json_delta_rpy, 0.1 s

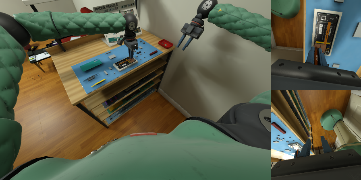R 614 -455 157, -21 45 -87, -91 -41 0, 34. L 702 -130 83, -1 0 -100, 95 30 -1, 12. Base. Camera 130 -23 502, 54 -13 -83, -24 -97 0

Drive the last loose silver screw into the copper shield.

{"left": {"position": {"x": -0.1, "y": 0.0, "z": 1.0}, "rotation": {"roll": -0.1, "pitch": -0.4, "yaw": 2.2}, "grip": 0.00}}
